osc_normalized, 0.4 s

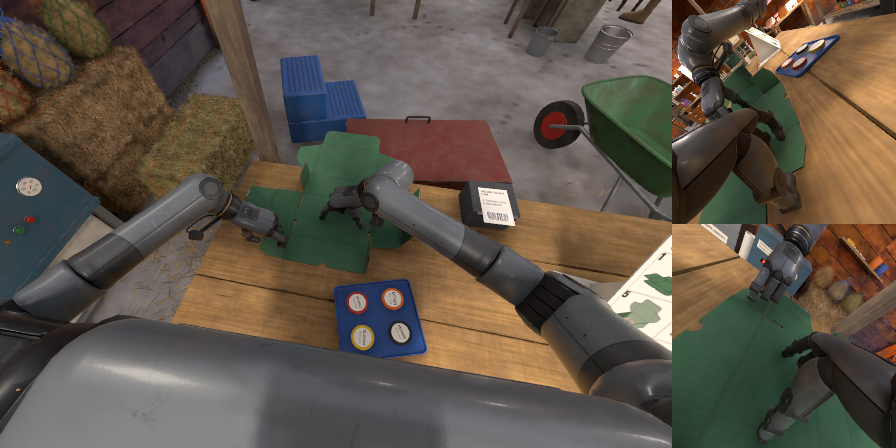R 504 53 14, 1 2 -100, 21 98 2, 70, tips 17 -13 122, 29 103 124, 6 44 75, -13 40 66. L 407 238 3, 0 -9 -100, -5 99 -9, 31, tips 17 -14 109, 27 -79 110, 6 -44 75, -13 -40 67. Base. Head 9 59. Camera 113 9 636, 51 8 -86, 15 -99 0

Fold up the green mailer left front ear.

[0.000, 0.000, 0.000, 0.000, 0.000, 0.000, -0.13, 0.000, -0.006, 0.000, 0.000, 0.000, 0.000, 0.000, 0.000, 0.000, 0.000, 0.000, 0.000, -0.006, -0.079, 0.030, 0.000, 0.000, 0.000, 0.34, 0.000, 0.000, 0.000, 0.000, 0.000, 0.000, 0.000, 0.000, 0.000, 0.000, 0.000, 0.000, 0.000, 0.000, 0.002, 0.000, 0.000]
